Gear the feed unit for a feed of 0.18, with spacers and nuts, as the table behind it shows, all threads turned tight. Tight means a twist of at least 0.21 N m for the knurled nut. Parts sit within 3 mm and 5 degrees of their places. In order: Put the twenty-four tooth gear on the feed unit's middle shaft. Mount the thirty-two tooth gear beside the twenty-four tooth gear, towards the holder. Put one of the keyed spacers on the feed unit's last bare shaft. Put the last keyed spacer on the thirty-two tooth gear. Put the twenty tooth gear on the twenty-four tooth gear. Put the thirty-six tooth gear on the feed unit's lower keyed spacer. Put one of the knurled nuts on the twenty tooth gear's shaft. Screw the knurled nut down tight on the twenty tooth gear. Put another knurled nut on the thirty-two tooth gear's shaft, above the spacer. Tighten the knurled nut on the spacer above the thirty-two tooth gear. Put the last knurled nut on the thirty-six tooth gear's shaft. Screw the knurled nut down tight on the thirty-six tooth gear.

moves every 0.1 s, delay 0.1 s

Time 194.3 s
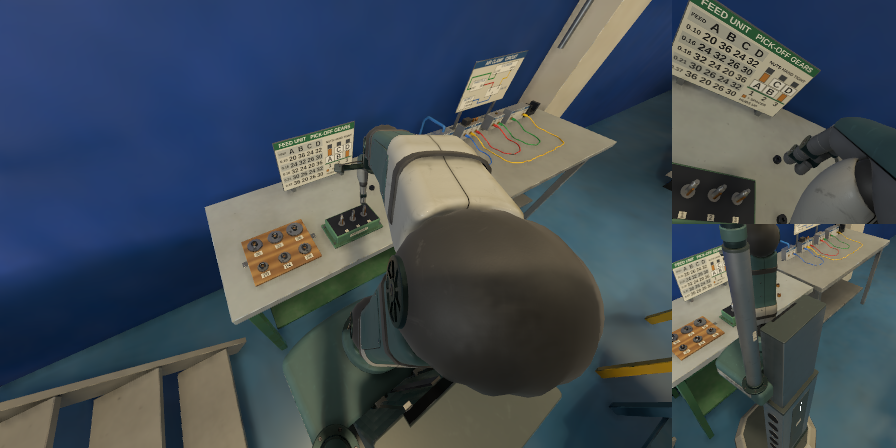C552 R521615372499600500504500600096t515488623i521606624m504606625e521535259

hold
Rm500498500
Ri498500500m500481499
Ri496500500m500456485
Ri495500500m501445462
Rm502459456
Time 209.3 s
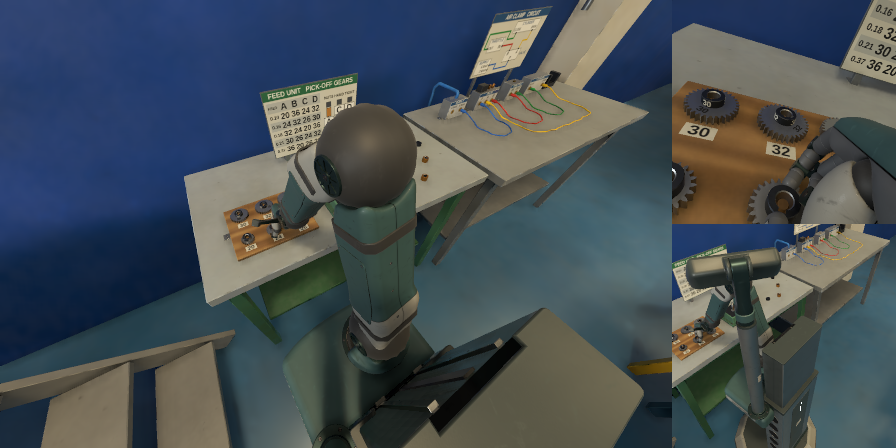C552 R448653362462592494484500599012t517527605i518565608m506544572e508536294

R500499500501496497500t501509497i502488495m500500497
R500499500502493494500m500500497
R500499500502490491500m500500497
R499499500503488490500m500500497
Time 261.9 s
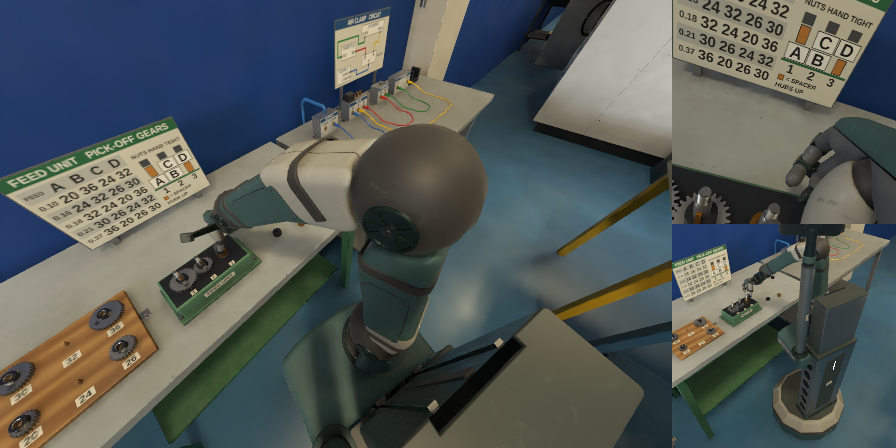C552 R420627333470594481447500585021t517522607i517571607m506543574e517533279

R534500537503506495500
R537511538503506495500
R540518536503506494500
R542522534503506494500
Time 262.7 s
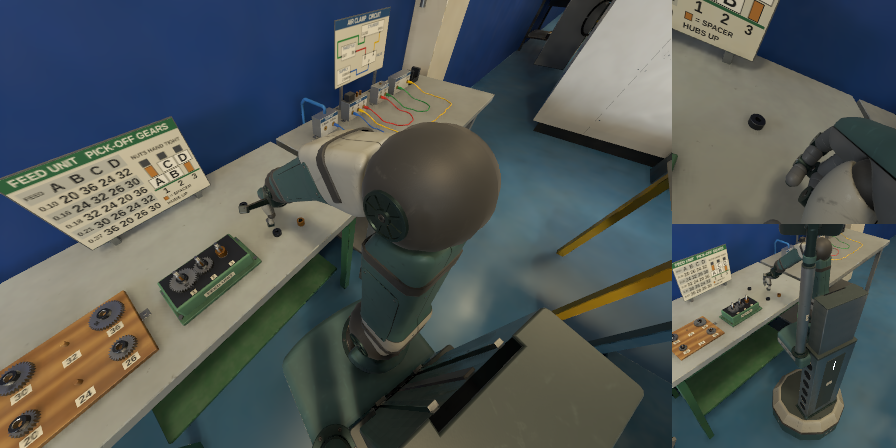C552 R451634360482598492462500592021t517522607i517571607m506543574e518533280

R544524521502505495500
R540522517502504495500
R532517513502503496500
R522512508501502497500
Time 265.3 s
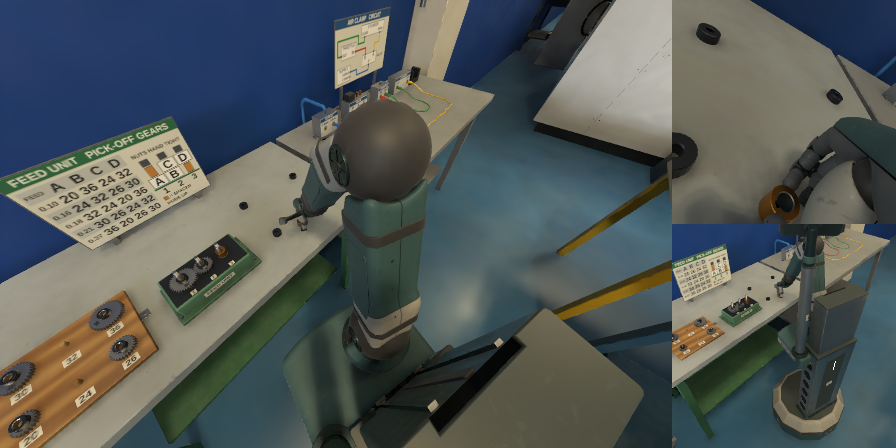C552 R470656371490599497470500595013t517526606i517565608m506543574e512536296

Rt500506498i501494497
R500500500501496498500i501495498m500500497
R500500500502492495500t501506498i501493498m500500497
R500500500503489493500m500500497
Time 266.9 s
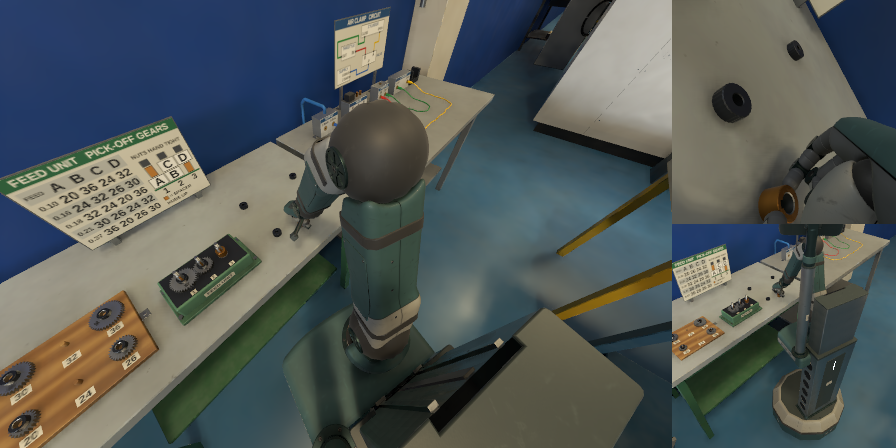C552 R471656372518596520426500567012t518528606i518565608m507545563e511536296

Ri500496498
hold
R500496501
R500491500
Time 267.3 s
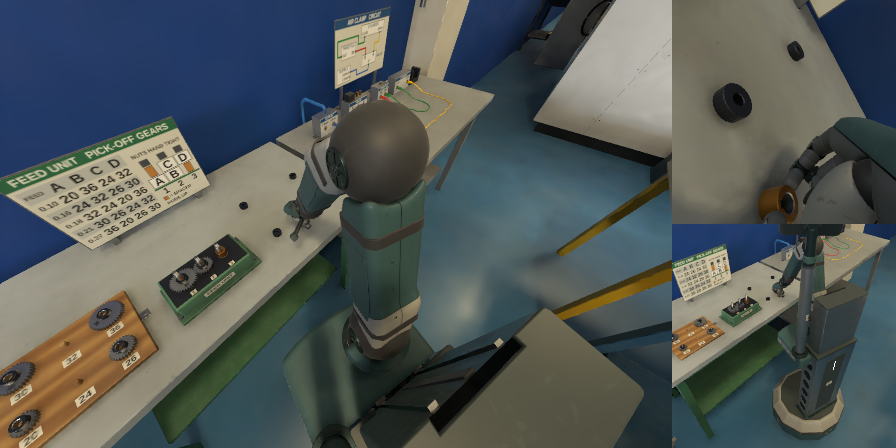C552 R471656372518596520426500567012t518528606i517565608m507544565e511536296

R500483500
R498476499500499500500
R490467497500497500500t499502499
R480461493500495500500i501495498
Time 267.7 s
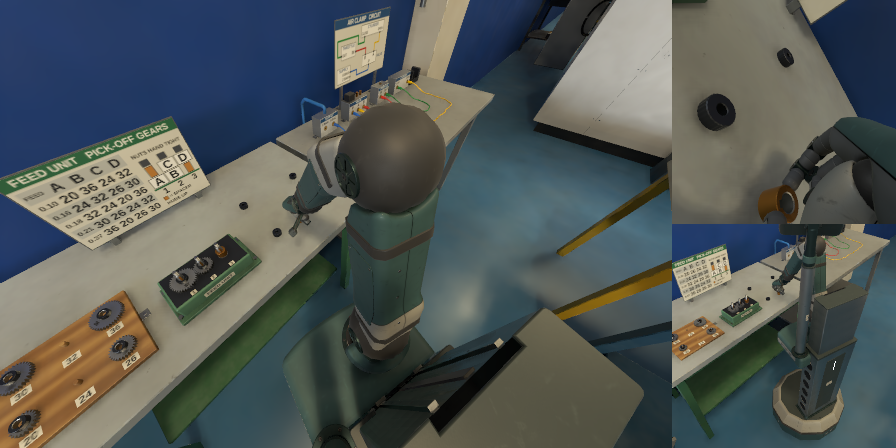C552 R470649372518596521425500567012t518528606i517565608m507544565e514535290

R469463488500492500500t499503498i501494498m500500499
R461469484499490500500t500504498i501493498
R457475480499489500500t500505498i501493497
R455479476500488500500i501492496m500501499
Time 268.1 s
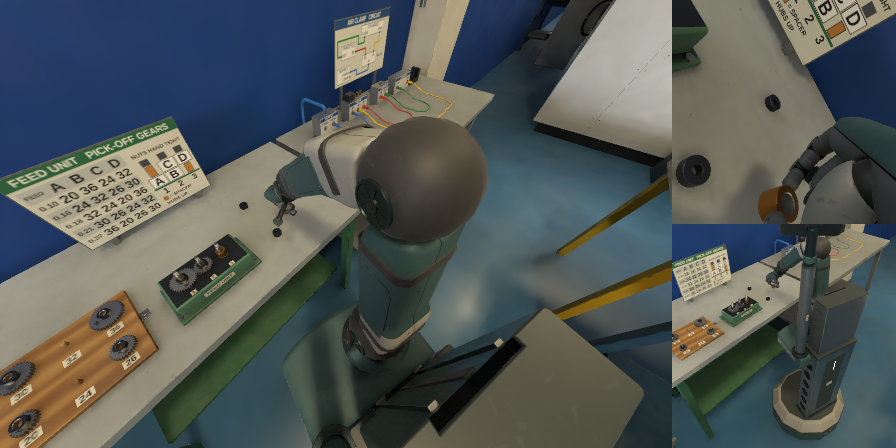C552 R459634367516596522418500558012t517528606i517565608m507545564e518533282

R455481473500487501500t500506497
R454483470500488501500
R455486467499488501500
R457489465499487500500
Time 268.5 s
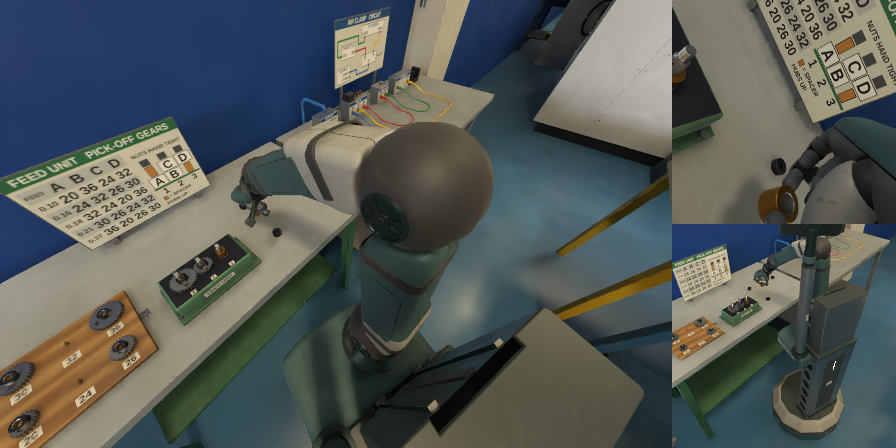C552 R440626357511596525409500542012t517528607i517565608m507545563e517533280

R458491462500487500500
R459494460500487501500
R461497457499488501500
R463499456499488500500
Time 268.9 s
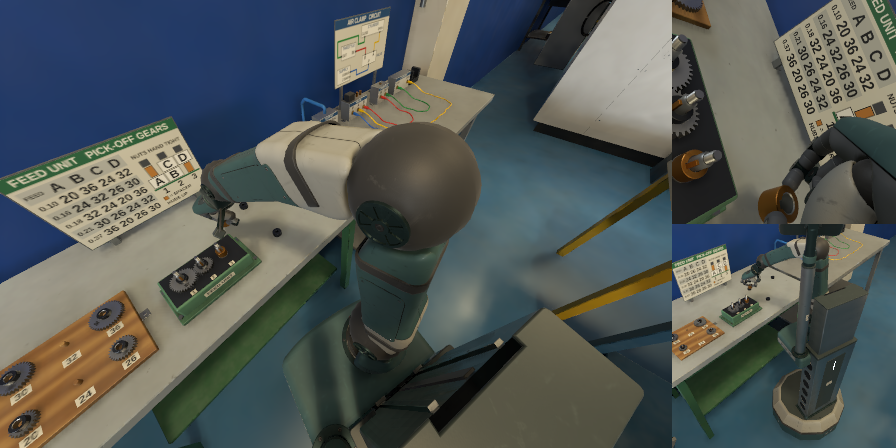C552 R423621343507596526403500524012t517528607i517565608m507545563e515533280

R465501454499487500500
R467501452500488501500
R472503453499489501500
R476506458499490500500
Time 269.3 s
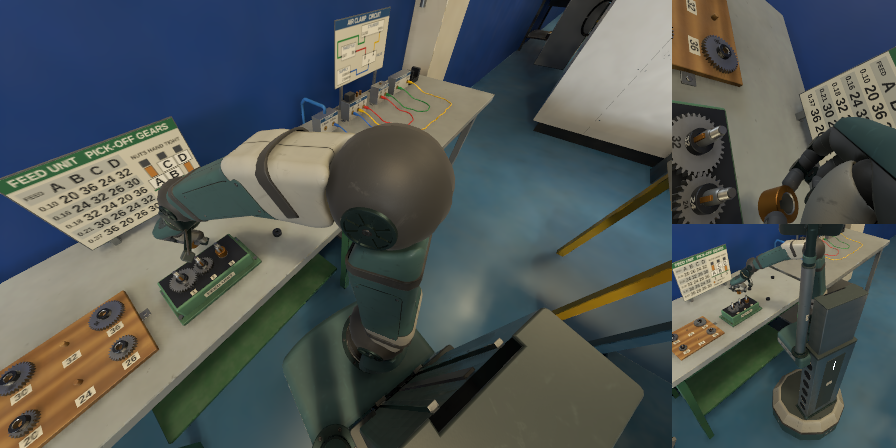C552 R409621325502596526400500507012t517528607i517565608m507545563e511534281

R483510469500493500500
R490513480500496501500
R496509490
R499503495500499500500
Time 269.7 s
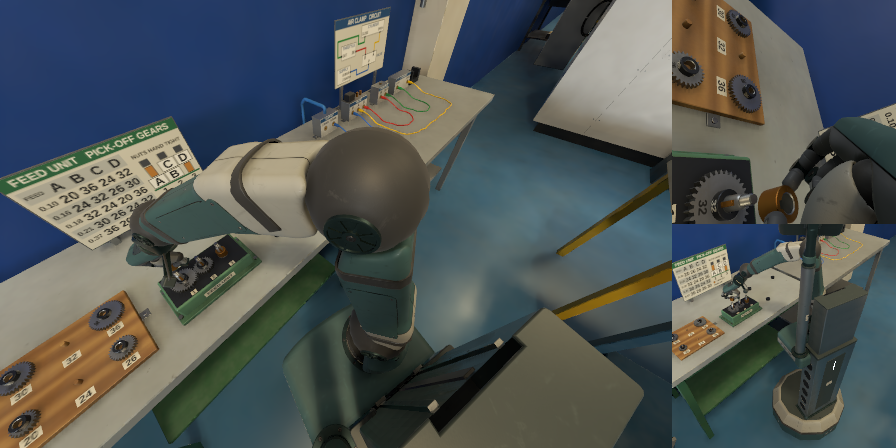C552 R401625312499597526400500496012t517528607i517565608m507545563e507535280

R500500498
hold
hold
R499502499
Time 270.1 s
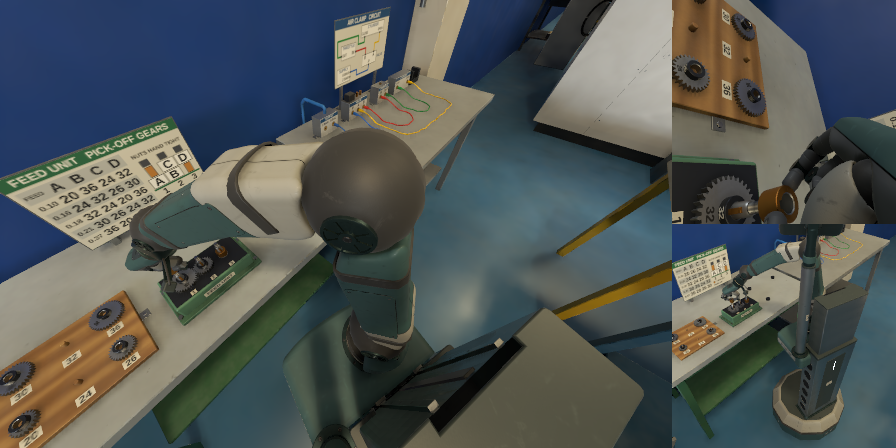C552 R401625311499597526400500495012t517528607i517565608m507545563e506535280

R499505498500499500500
R500506498
R500505499
R500505500
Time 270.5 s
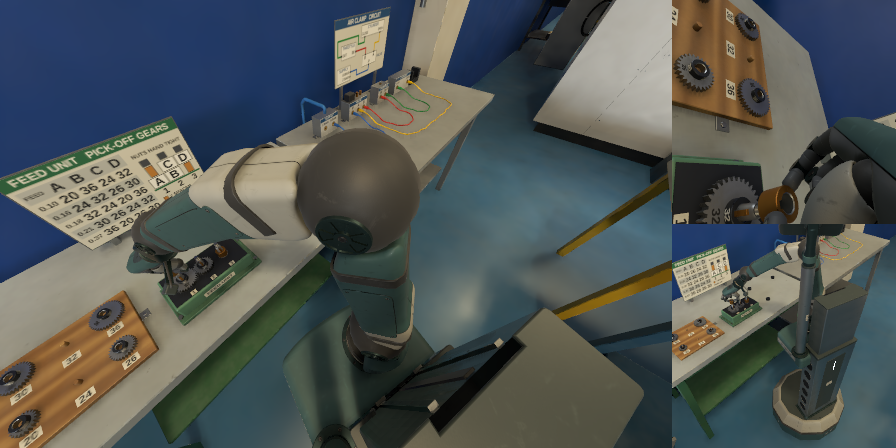C552 R401627310499596526400500494012t517528607i517565608m507545563e505535281

R500506501
R500506501
R500505500
R501505500
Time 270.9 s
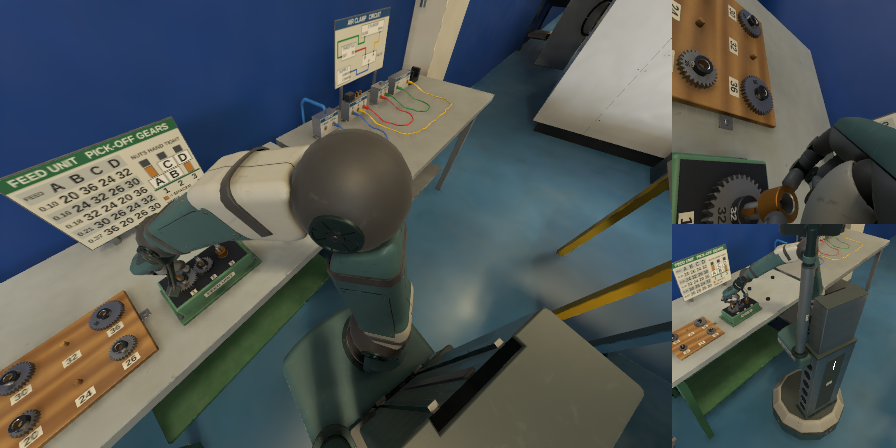C552 R400630311499596526400500494012t517528607i517565608m507545563e504535281

R501505500
R500505500
R500504500
R500504500
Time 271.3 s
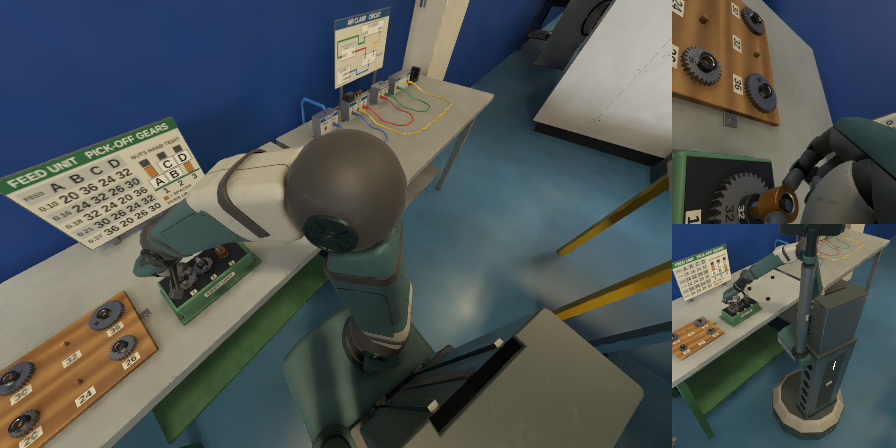C552 R401632311499596526400500494012t517528607i517565608m507545563e503535281

R500504500
R500505500
R500505500
R500505500500500500500
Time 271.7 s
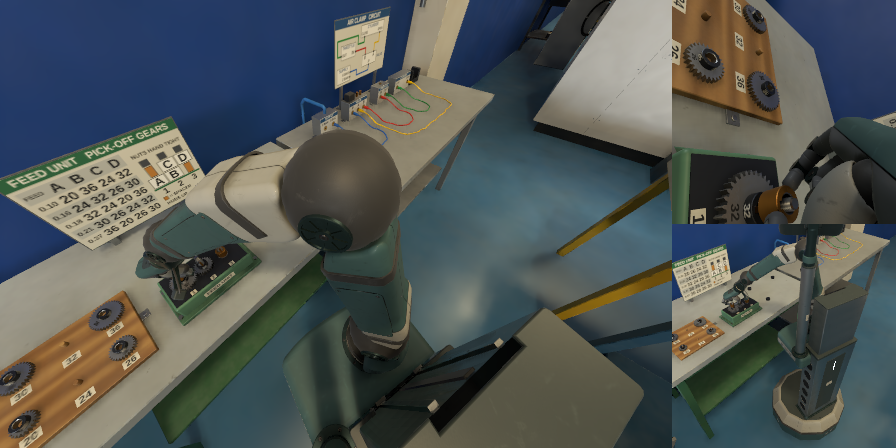C552 R400634311498596526400500494012t517528607i517565608m507545563e502536281

R500506500
R500505500
hold
hold
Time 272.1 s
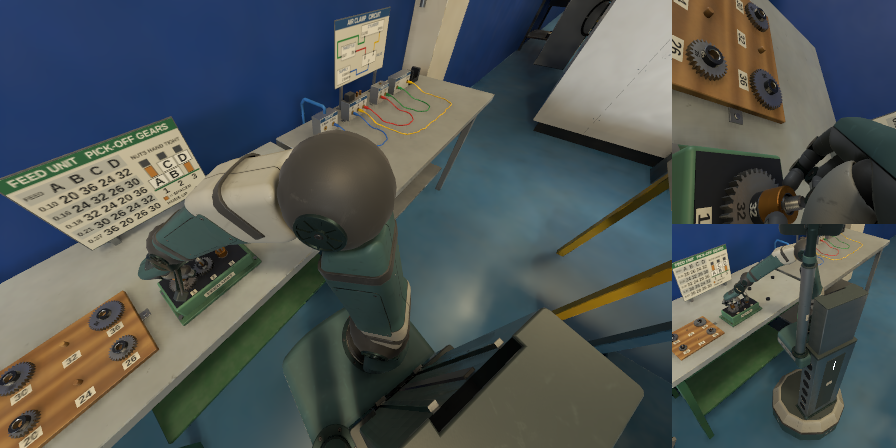C552 R400636311498596526400500494012t517528607i517565608m507545563e501536282

R500500500
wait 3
Rt501504498i501495498
Rt500501500i500499500
R500501499t500498500i500502500
Rt499496500i499504500
Rt499494501i499506499m500500501
